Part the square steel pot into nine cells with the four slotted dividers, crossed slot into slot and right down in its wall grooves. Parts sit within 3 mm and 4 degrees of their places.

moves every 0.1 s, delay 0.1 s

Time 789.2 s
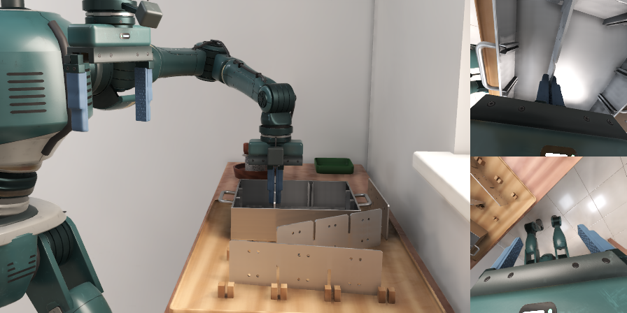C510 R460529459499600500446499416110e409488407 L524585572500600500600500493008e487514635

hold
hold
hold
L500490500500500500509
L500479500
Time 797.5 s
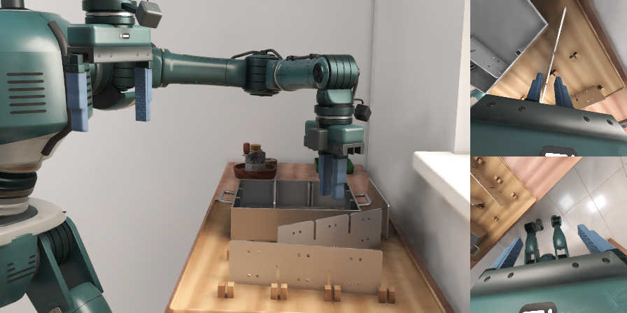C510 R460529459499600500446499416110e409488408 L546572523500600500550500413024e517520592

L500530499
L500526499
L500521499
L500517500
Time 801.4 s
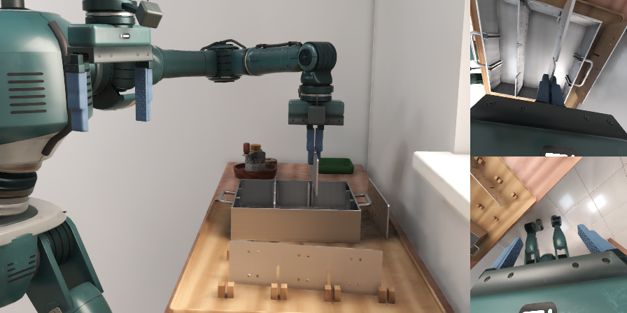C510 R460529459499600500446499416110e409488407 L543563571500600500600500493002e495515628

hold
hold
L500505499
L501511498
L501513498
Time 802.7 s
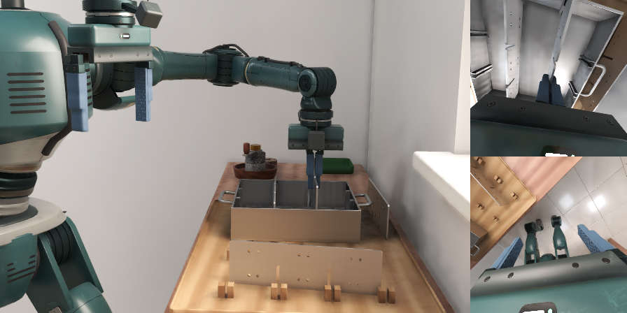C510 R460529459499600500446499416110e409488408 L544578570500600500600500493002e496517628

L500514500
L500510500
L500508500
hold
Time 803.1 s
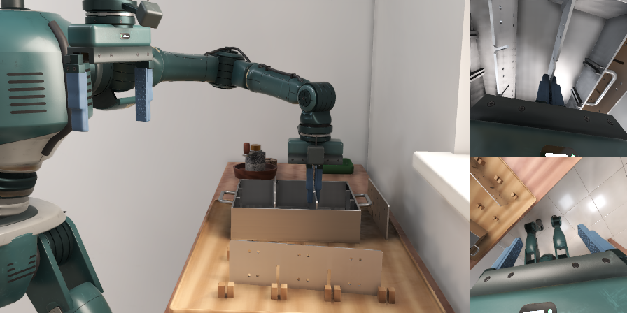C510 R460529459499600500446499416110e409488408 L544584570500600500600500493002e496518627

hold
hold
L500500500
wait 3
L500500500500500500512
hold
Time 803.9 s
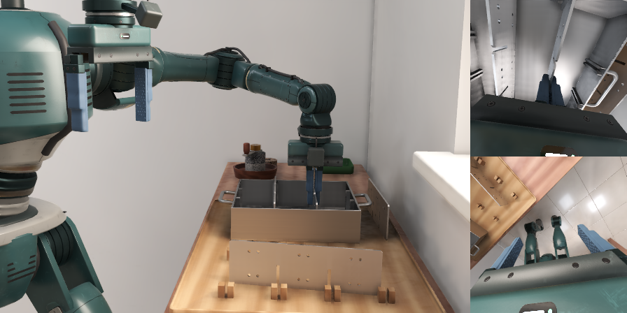C510 R460529459499600500446499416110e409488407 L544584570500600500600500493002e496518627

hold
hold
hold
hold
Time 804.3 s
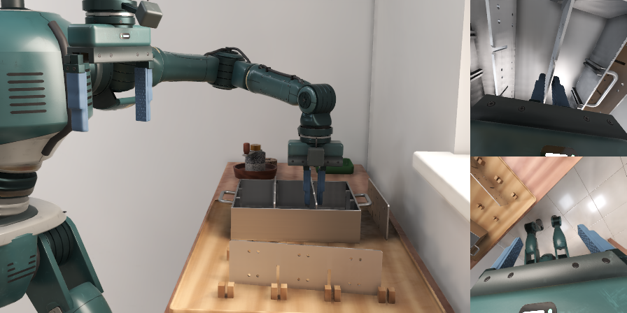C510 R460529459499600500446499416110e409488408 L544584570500600500600500493014e496518627

hold
hold
L500490500500500500509
L500478500
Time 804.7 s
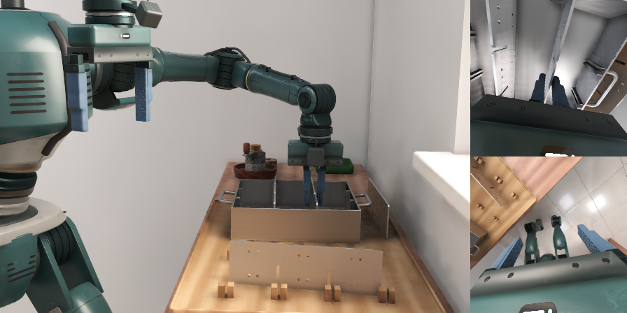C510 R460529459499600500446499416110e409488408 L544584570500600500600500493014e496518627

L503463501
L509455504
L523459511
L536471518
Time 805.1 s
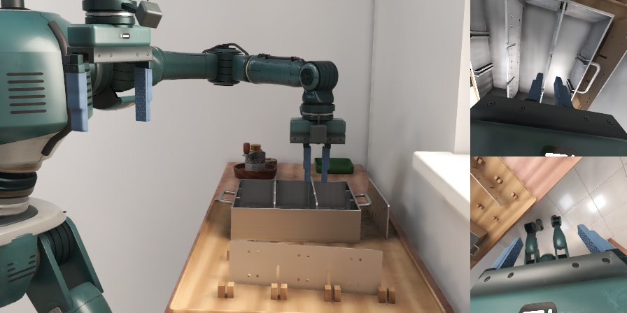C510 R460529459499600500446499416110e409488408 L546568572500600500600500493023e497516627

L544486522500499500500
L548498524
L547503523
L542504521
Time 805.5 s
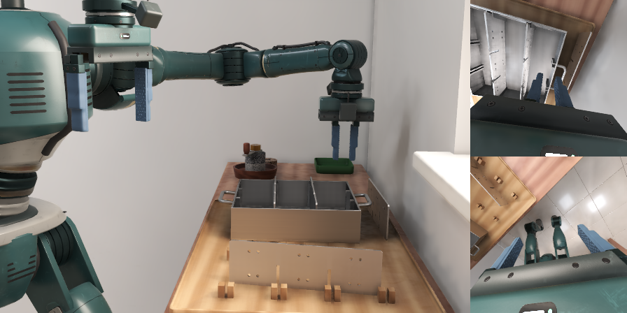C510 R460529459499600500446499416110e409488408 L565563581499600499600501494023e503517619

L531503515
L520502510501499499500
L510501505
hold
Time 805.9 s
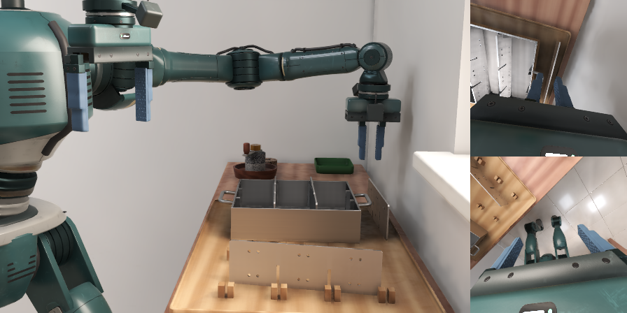C510 R460529459499600500446499416110e409488407 L577564587499600499600501495023e508517613

hold
hold
hold
hold
hold
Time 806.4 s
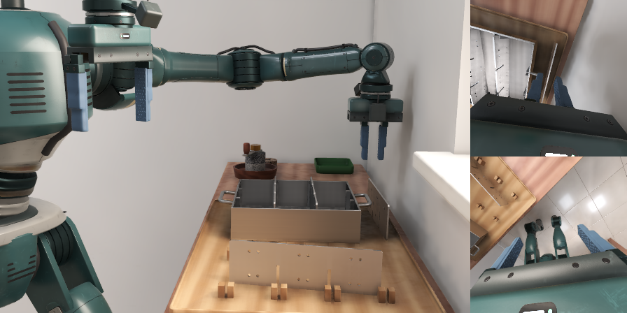C510 R460529459499600500446499416110e409488407 L577564587500600500600500495023e507517613

L501511501
L502523501e500502500
L503530501
L503530501
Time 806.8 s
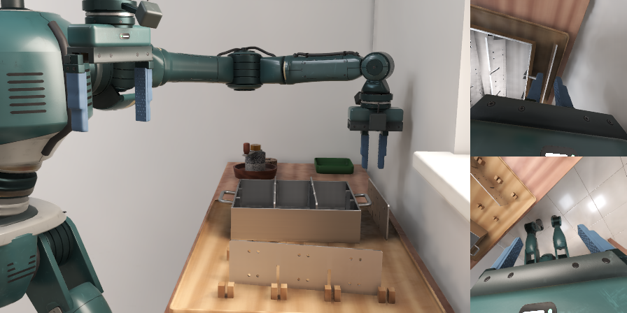C510 R460529459499600500446499416110e409488408 L578572587500600500600500495023e508519613

L501529501
L500526501
L500522500
L500518500
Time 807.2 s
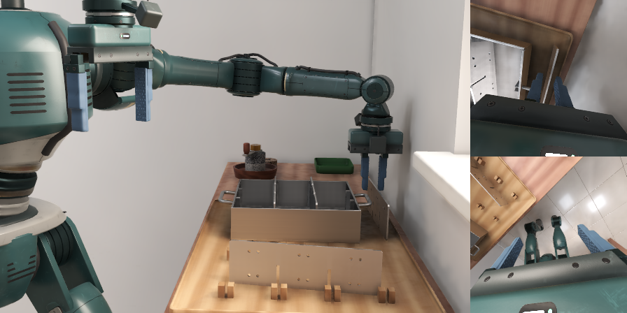C510 R460529459499600500446499416110e409488408 L578583588500600500600500495023e508522612

L500510500
hold
hold
L500499499500500500476
hold
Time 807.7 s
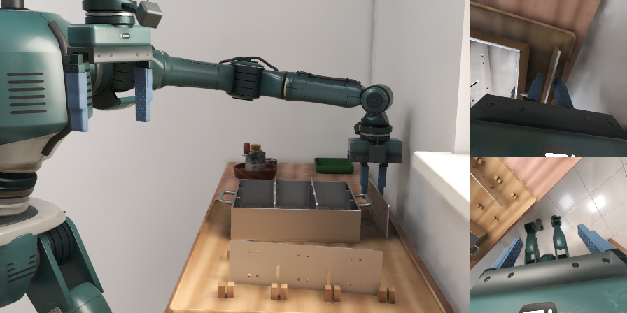C510 R460529459499600500446499416110e409488408 L578586588500600500600500495023e508523612

hold
L500500500
hold
hold
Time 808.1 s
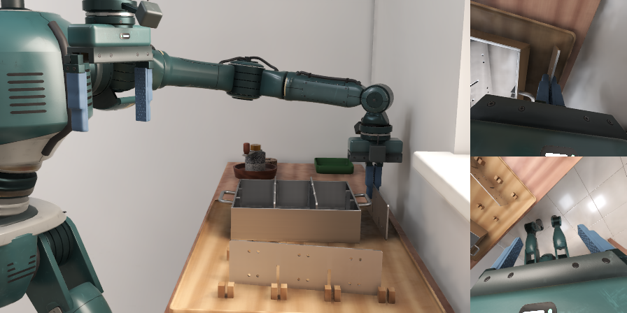C510 R460529459499600500446499416110e409488408 L578586588500600500600500495002e508523612

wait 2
L500489500
L500477500
L499463500500502500500
L496456500500506500500
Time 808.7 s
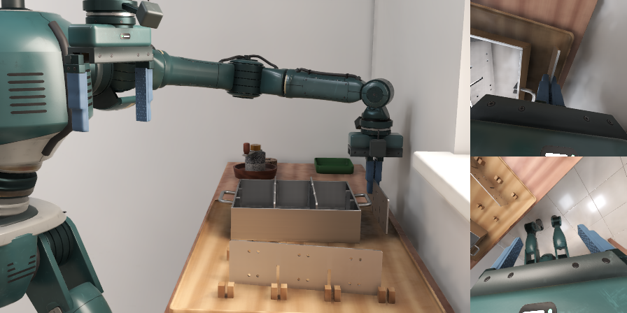C510 R460529459499600500446499416110e409488408 L578579587500600500600500495002e508521613

L492461499500511500500
L490472498499515500500
L489481497499518500500
L489487497500518500500
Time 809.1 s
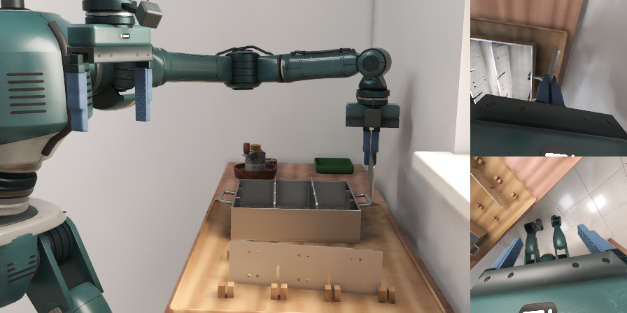C510 R460529459499600500446499416110e409488408 L575565587500600500597500476002e505517616

L488491497500518501500
L488493497500518501500
L488495497499518500500
L488497498499518500500
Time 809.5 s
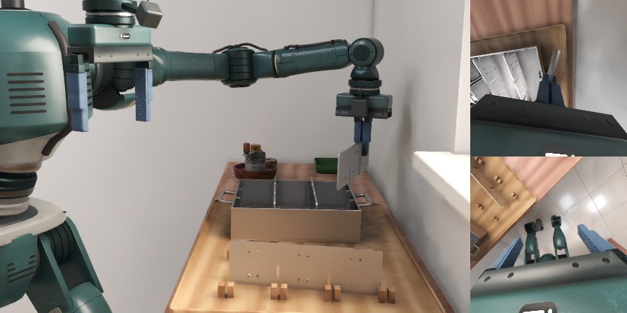C510 R460529459499600500446499416110e409488408 L570561586500600500587500451002e503516620

L488498497500519500500
L488498497500519501500
L488498497500518501500
L489499497499517500500
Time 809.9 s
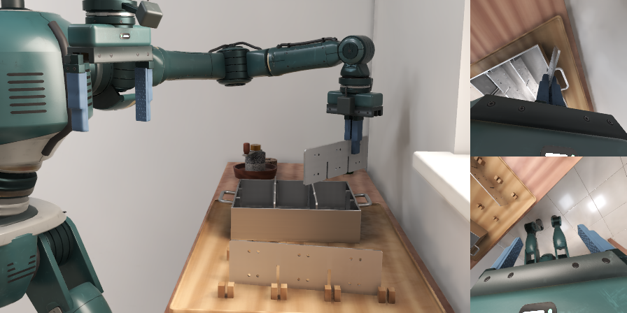C510 R460529459499600500446499416110e409488408 L564560585500600500570500428002e501516623

L489500498499518500500
L488501498500518501500
L488501497500518501500
L488501496500518500500
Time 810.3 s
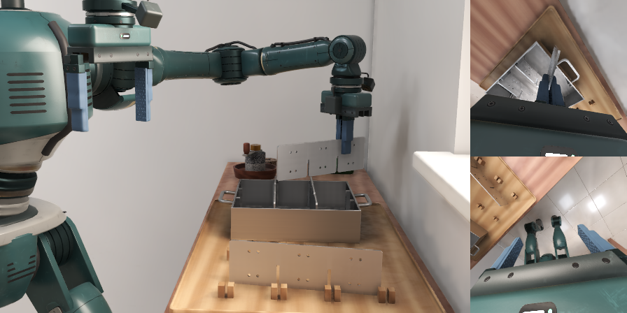C510 R460529459499600500446499416110e409488408 L560560584500600500548500412002e498516625

L488501497499518500500
L488501498499518501500
L489501498500518501500
L489502497500518500500
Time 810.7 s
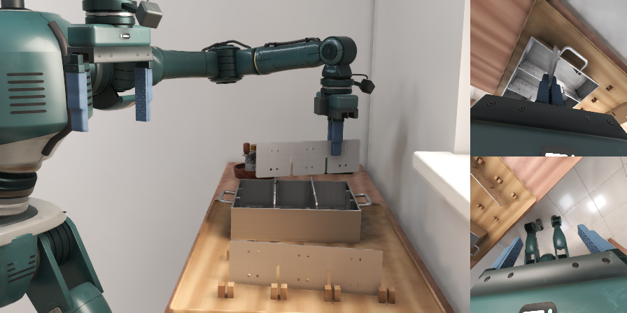C510 R460529459499600500446499416110e409488408 L554561582500600500522500403002e496515628

L489503497500517500500
L489504498500516501500
L492504499500512501500
L495504499500507500500
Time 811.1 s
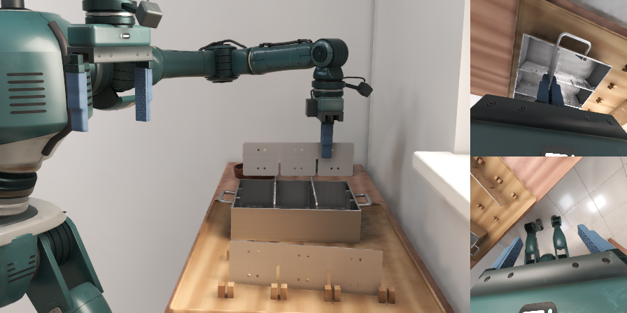C510 R460529459499600500446499416110e409488408 L550562581500600500497500400002e493515630

L497503499500503500500
hold
hold
hold
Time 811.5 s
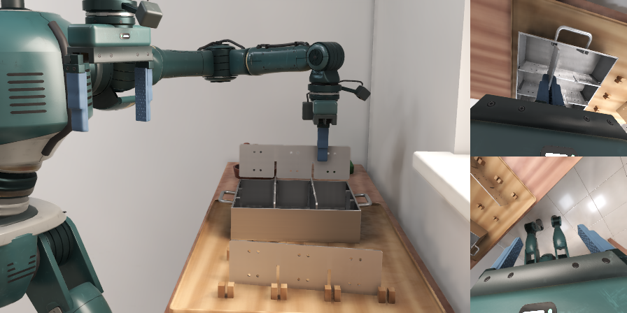C510 R460529459499600500446499416110e409488408 L549563581500600500493500400002e493515630

hold
L500505499
L500511498
L500513499
L500512499
L500511499
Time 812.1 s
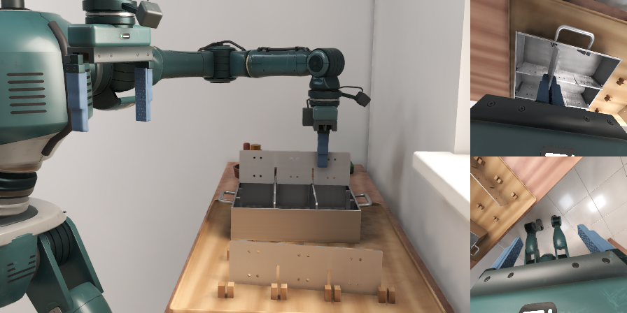C510 R460529459499600500446499416110e409488408 L549568581500600500493500400002e493515630

L500511500
L499514500
L499518500
L500520500
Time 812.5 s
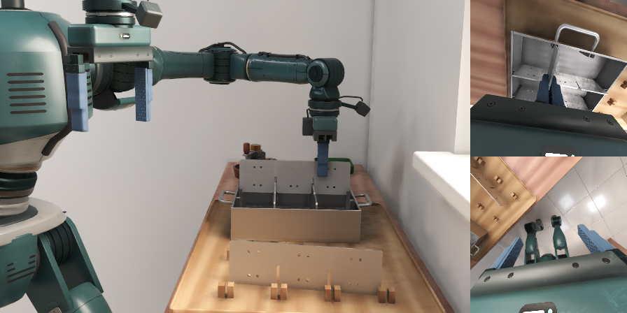C510 R460529459499600500446499416110e409488408 L549574581500600500493500400002e493516630

L500521500
L499518500
L499514500
L500510500
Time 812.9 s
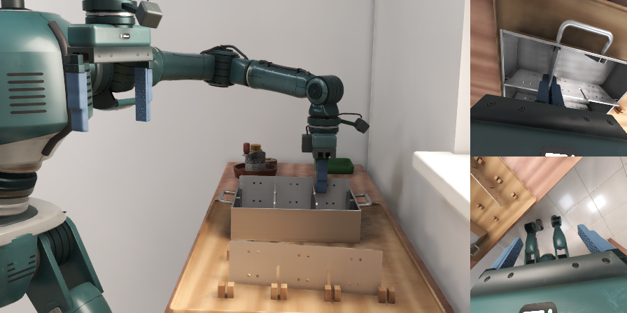C510 R460529459499600500446499416110e409488408 L549582581500600500493500400002e494517630

L500508500
hold
hold
hold
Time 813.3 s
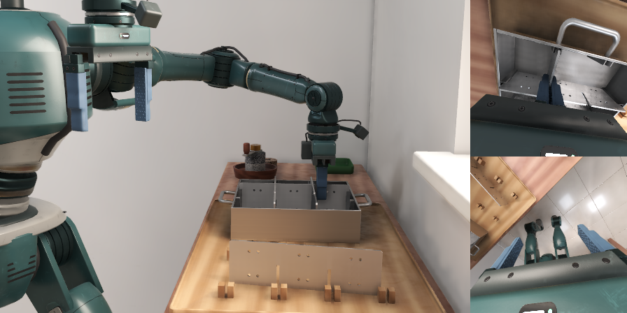C510 R460529459499600500446499416110e409488408 L549584581501600500493500400002e494517630

L500500500500500500500
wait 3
L501500500500500500512
hold
hold
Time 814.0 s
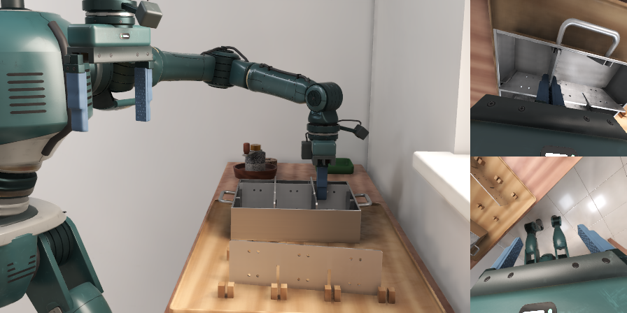C510 R460529459499600500446499416110e409488408 L549584580501600500493500400012e494518630

hold
hold
hold
hold
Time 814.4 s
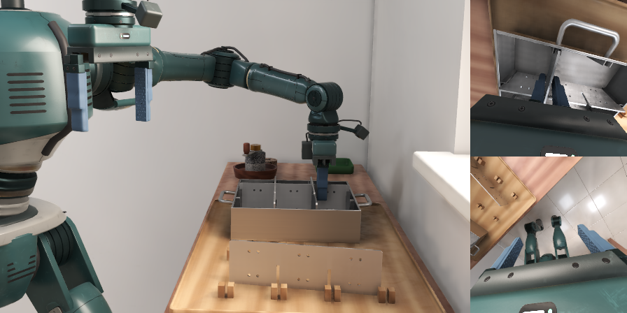C510 R460529459499600500446499416110e409488408 L549584580501600500493500400014e494518630

L499490500500500501509
L498478500
L499462497
L498454491
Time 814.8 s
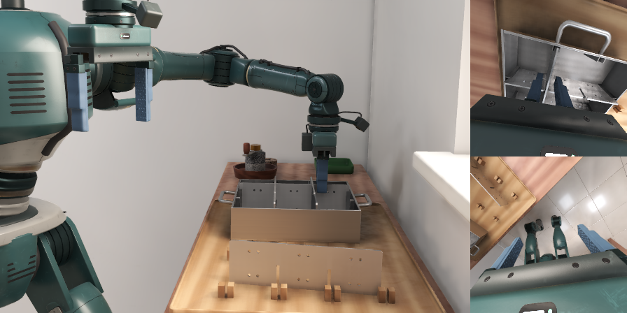C510 R460529459499600500446499416110e409488408 L549575580500600500493500400023e493516630

L496458476500501500500
L492469461500502500500
L490483451500503500500
L489495446500503500500
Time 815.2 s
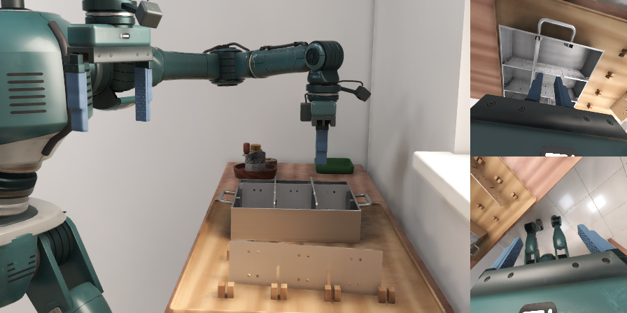C510 R460529459499600500446499416110e409488408 L546561565500600500490500400023e500517624

L488501445
L489502445500502500500e524507465
L488501445500503500500e523505462
L488501445500503500500e521505460
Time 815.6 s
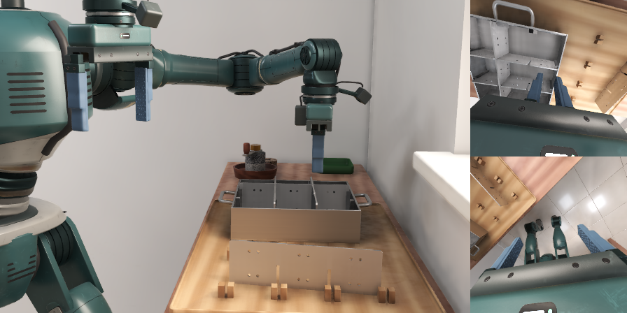C510 R460529459499600500446499416110e409488408 L541562542500600500487500401023e510521608

L489502445500503500500
L489502445499503500500
L488501446499502500500
L489501445500502500500
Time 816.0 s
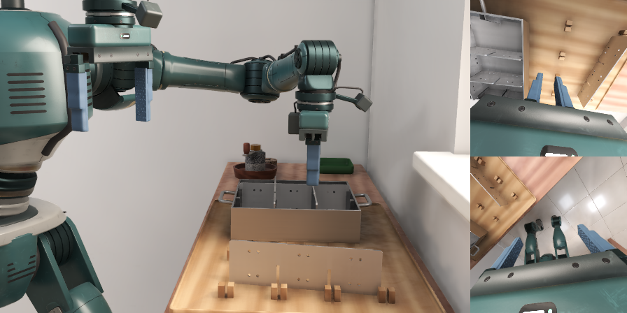C510 R460529459499600500446499416110e409488408 L536563518500600500483500401023e517523589

L489501445500503500500
L488501445499503500500
L489501450499502500500
L491501456500502499500e498496459
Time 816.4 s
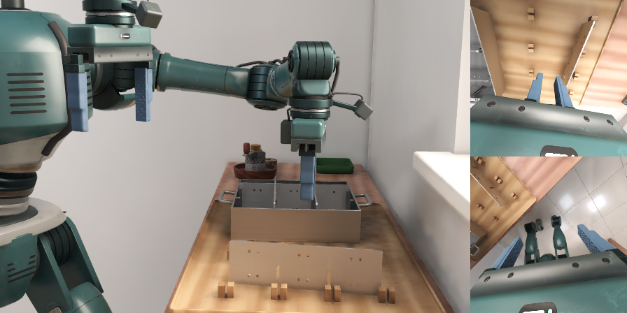C510 R460529459499600500446499416110e409488408 L531563495499600500479500402023e519524567

L494501467500502499500e497496471
L496501478e497498481
L498500490e499498491
Le500499497
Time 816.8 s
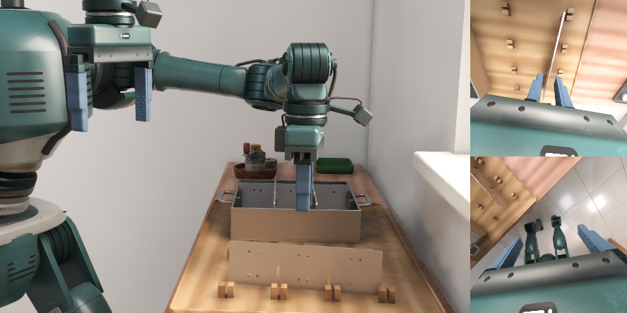C510 R460529459499600500446499416110e409488407 L529563484500600500478500403023e518522557

hold
hold
hold
L500512499
